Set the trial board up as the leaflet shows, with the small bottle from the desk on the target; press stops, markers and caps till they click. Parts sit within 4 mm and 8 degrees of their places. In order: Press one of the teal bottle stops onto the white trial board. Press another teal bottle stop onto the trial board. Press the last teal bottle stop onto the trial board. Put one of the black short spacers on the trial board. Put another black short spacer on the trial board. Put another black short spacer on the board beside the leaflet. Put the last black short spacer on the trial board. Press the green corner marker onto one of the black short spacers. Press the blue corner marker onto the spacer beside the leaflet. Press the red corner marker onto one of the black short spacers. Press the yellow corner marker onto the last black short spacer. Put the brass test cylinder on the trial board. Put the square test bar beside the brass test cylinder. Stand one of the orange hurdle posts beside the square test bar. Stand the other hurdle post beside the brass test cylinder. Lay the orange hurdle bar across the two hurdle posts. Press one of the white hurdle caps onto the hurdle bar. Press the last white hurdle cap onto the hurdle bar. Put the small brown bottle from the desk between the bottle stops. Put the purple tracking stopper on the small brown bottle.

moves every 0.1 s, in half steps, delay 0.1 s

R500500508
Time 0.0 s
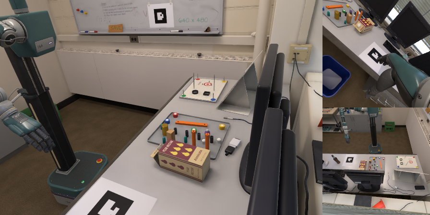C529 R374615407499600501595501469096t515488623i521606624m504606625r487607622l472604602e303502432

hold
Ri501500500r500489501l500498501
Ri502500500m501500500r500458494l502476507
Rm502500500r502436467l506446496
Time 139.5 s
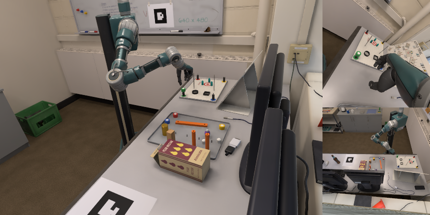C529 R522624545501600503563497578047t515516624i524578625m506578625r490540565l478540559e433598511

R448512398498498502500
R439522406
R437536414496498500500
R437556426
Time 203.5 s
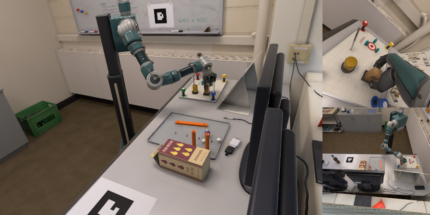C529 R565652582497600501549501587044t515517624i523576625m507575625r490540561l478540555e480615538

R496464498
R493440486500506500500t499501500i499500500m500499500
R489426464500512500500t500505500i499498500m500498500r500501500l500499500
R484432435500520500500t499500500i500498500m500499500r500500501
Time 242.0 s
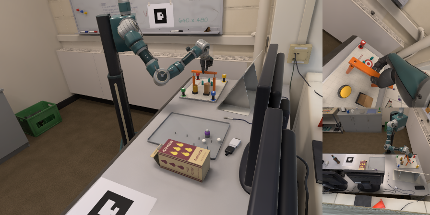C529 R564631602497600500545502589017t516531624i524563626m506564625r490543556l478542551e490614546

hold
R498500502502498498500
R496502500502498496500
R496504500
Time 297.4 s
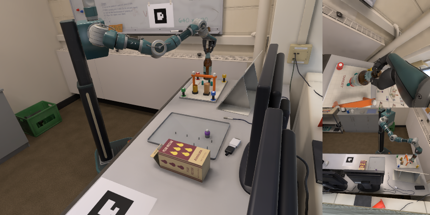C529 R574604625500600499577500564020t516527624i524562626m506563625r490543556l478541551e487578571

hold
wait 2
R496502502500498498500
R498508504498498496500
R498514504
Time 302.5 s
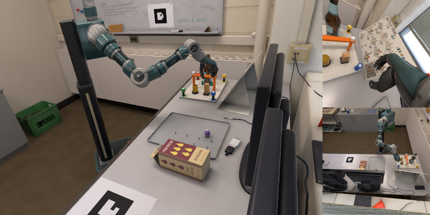C529 R559620544501600500595499530044t515517624i523577625m506576625r490540566l478539560e461602518

R476534393498516500500
R474534391500516500500
R474534391500516500500
R474534391500514500500
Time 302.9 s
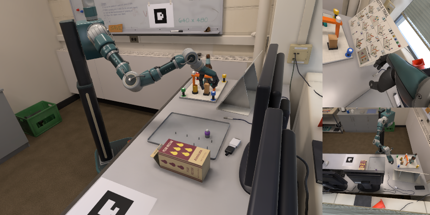C529 R555626525501600499598499521044t515517624i523577625m506576625r490540566l478539560e453602509

R476536391500514500500
R476534391500516500500
R474534391500516500500
R474532391498516500500
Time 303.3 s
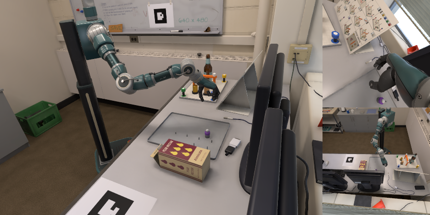C529 R551634503500600500599499510044t515517624i523577625m506576625r490540566l478539560e446601503

R474534391498516500500
R476536395500516500500
R477544407500514500500
R483552425500512500500
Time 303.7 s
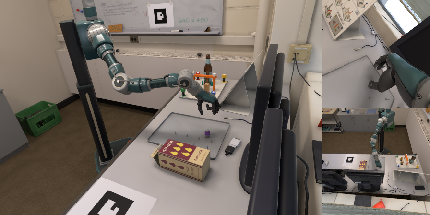C529 R547641481500600500600500499044t515517624i523577625m506576625r490540566l478539560e443599500

R488550454
R493540478
R494524496
hold
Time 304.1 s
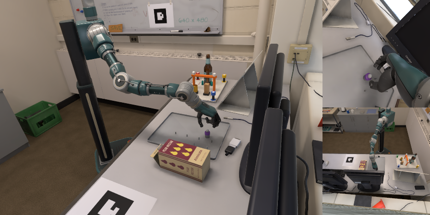C529 R544652467500600501600500493044t515517624i523577625m506576625r490540566l478539560e445598500

hold
hold
hold
R496518504498502500500t500505500i500496500m500495500
R496536506
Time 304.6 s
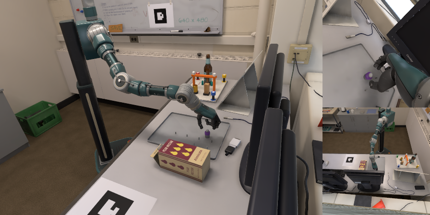C529 R544653467500600500600500493044t515517624i523577625m506576625r490540566l478539560e445599500

R496542506
R498530502t500504500i500497500m500495500
R496518502i500497500
R496508502t500503500i500497500m500495500
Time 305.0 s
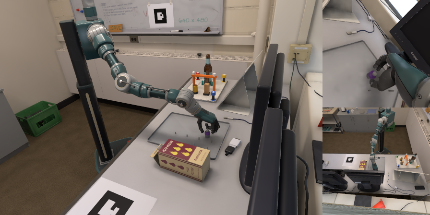C529 R544661467500600500600500492034t515522624i523573625m506570625r490540566l478539560e446600503

R496500502t500503500i500497500m500495500
Rt500504500i500497500m500495500
Rt500504500m500495500
Rt500504500i500497500m500495500
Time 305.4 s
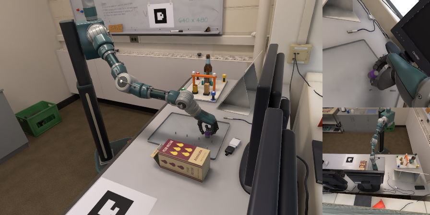C529 R544662467500600500600500492026t515525624i523569625m506565625r490540566l478539560e447601503

Rt500499500i500497501m500501500
Rm500501500
Ri500496501
Ri500494500
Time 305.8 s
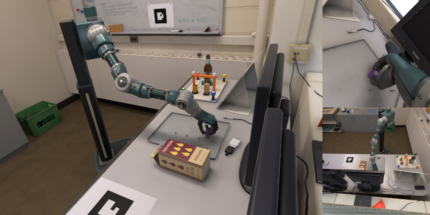C529 R544662467500600500600500492023t515526625i523566625m506563626r490540566l478539560e447601503

Ri500493500
Rt500504500i500497499m500498499
Rt501508498i499496498m500496498r500500498l501501498
Rt501509498r500500497
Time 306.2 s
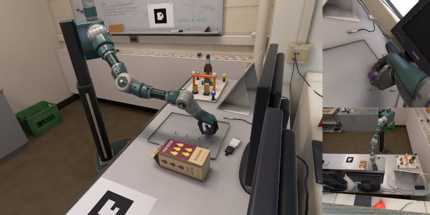C529 R544662467500600500600500492023t515525624i524562627m506564626r490540566l478539560e447600503

Ri499495498m500497499l501501497
R498484504t501508498i499493498m500496499r500500497
R500460506t501509498r500500497l500500498
R505434518500498500500r500500497l500500498
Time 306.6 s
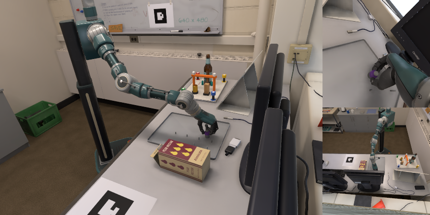C529 R544662467500600500600500492020t515527624i524563626m506562625r490540563l479540557e446601503

R516420543500494500500t501510498r500500497l500500498
R530422567500490500500r500500497l501501498
R541432586500488500500
R545442596500486500500r500501498l500501498
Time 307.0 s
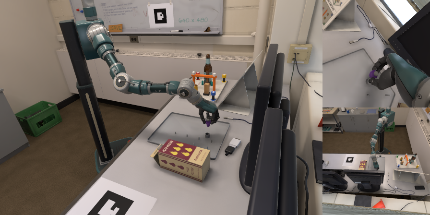C529 R546650472500600499600500494020t515527624i524562626m506561625r490540560l479540555e445599501

R544446600500484500500
R540446600502484500500
R538446601502486500500r499501499l500501498
R536446601500486500500
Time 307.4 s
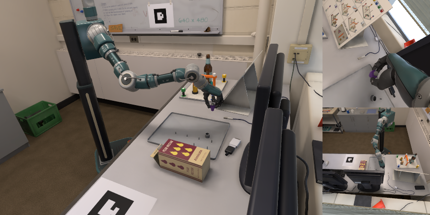C529 R556637493500600499600500506020t515527624i524562626m506561625r490541558l479541552e452598505

R534444603500484500500
R532444603500484500500r500501499
R530446605502484498500
R530450605500486498500
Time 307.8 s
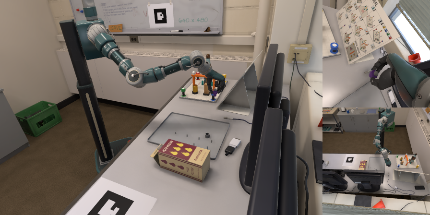C529 R564626514500600499599501516020t515527624i524562626m506561625r490542557l478542551e460597511

R528454609502486500500
R526460611500484500500
R524462613500482500500
R520464613500484500500
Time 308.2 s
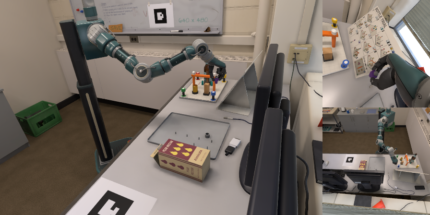C529 R570617535500600499597500526020t515527624i524562626m506561625r490542556l478542551e469594520

R518462613502484498500
R516464615502484498500
R514464615500484500500
R510464614500484500500
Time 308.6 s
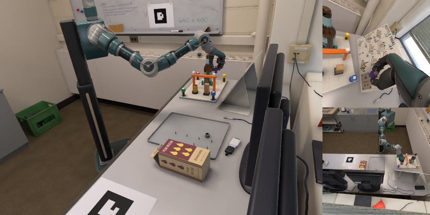C529 R574610558501600500593499537020t515527624i524562626m506561625r490542556l478542551e477591531

R508464614500484500500
R506464614500484498500
R504464614500484498500
R500464616500484500500
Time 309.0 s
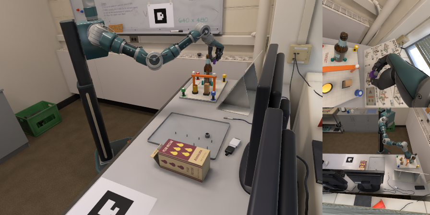C529 R576603580500600499588500547020t515527624i524562626m506561625r490542556l478542551e483586544

R498464616500484500500
R496466616500484500500
R494470616500484500500
R492482610502486500500
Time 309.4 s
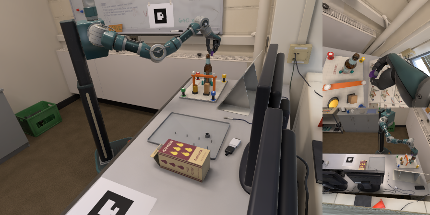C529 R576597603500600499582500557020t515527624i524562626m506561625r490542556l478542551e487579558

R491504596502488498500
R492524568500492498500
R493534540500494498500
R495530518
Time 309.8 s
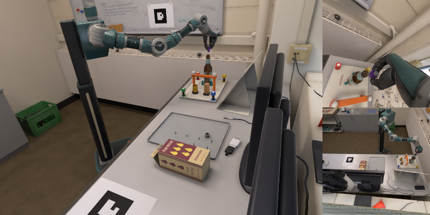C529 R575597622501600500577500564020t515527624i524562626m506561625r490542556l478542551e488575570

hold
R496502502500500500500
hold
hold
hold
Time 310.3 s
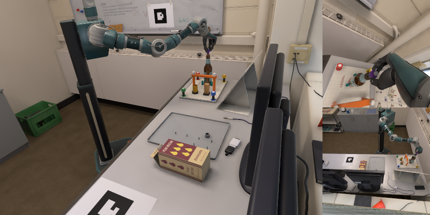C529 R575601624501600500576500565020t515527624i524562626m506561625r490542556l478542551e488576571

R498500502498500500500
R498502504494500498500
R496502504
R496502502
R496506500
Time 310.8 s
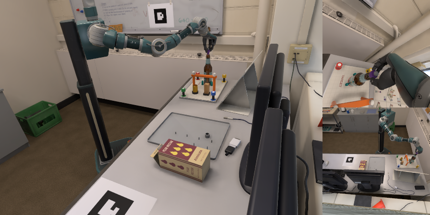C529 R575601625502600497576501565020t515527624i524562626m506561625r490542556l478542551e488576571

R496510500
hold
hold
Ri500495499m500496499r500501500
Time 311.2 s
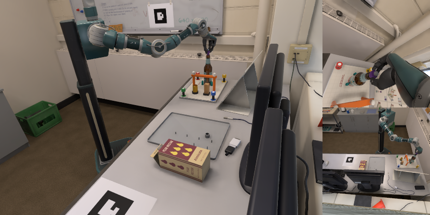C529 R575603625502600497576501565020t515527624i524562626m506561625r490542556l478542551e487577571

hold
hold
R498510500
R498520500500500498500
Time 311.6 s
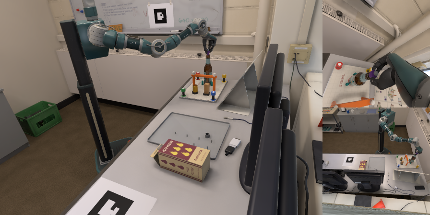C529 R575603625502600497576501565020t515527624i525563626m507562625r490543556l478542551e487577571

R496522500
R496512500
hold
hold
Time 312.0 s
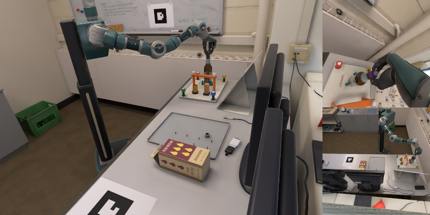C529 R575606625503600497576500565020t515527624i525562626m507561625r490543556l478542551e487579571

R498500502t501505499i499497499m500498499
Rt500499500i500499500m500499500
R498498502i500501500m500501500
Rt500499500i500502500m500502500
Rt500499500i500503500m500503500
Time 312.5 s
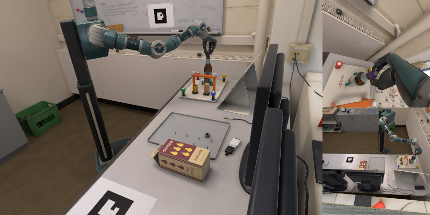C529 R575606625502600497576500565022t515525624i525563626m507562625r490543556l478542551e487579571

R496494500t500497500i500503500m500503500
R496474500t500492500i500510500m500510500r500499502l500499503
R494452498t500487500i499514499m500515500r500498506
R491430486500502498500t500490500i499512499m500513500r500499505l501498506
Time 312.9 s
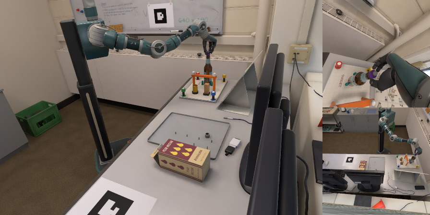C529 R575605624502600497576500565030t515522624i525568626m507567625r490543557l478542551e487578571

R483424467500506500500t500495500l500499504
R474438441500510500500r500500502l500500503
R467460419500512500500t500501500r500500502l500500502
R459486402500514500500
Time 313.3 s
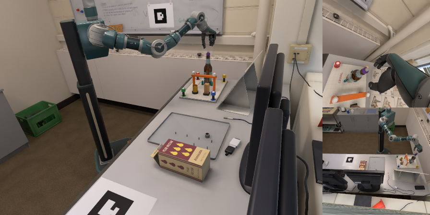C529 R572591616503600497579499561051t515513624i524580625m507579625r490541562l478540557e488577566

R458496396500516500500r500500502
R458504394500518502500l500500501
R458504396500516502500r500500502
R461504405500516502500r500499501
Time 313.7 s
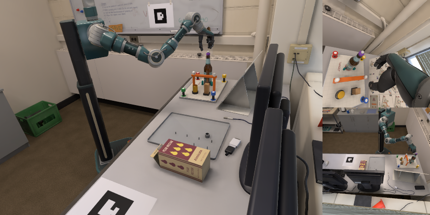C529 R565590595503600497586499552050t515514624i524580625m507580625r490541564l478540558e484586551

R465504415498514502500r500499501l501499501
R472504433498510502500r500499501
R480504453500506500500
R489502478500504500500
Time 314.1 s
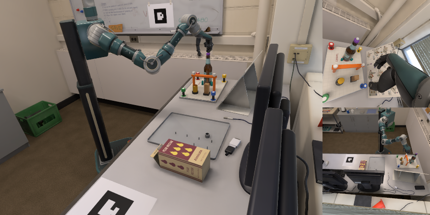C529 R559591579502600497590499544050t515514624i524580625m507580625r490540566l479539560e479591539

hold
R496498502
hold
hold
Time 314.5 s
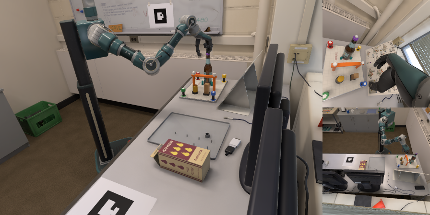C529 R558591578502600497590500543050t515514624i524580625m507580625r490540566l479539560e478592537

hold
hold
hold
hold
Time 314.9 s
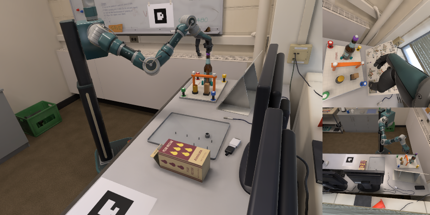C529 R558591577502600497590500543050t515514624i524580625m507580625r490540566l479539560e478592537

hold
hold
hold
hold
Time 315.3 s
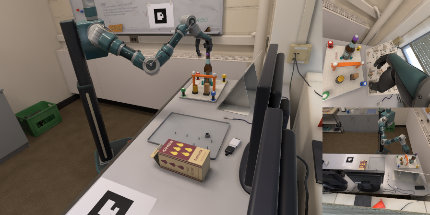C529 R558591577502600497590500543050t515514624i524580625m507580625r490540566l479539560e478592537

done
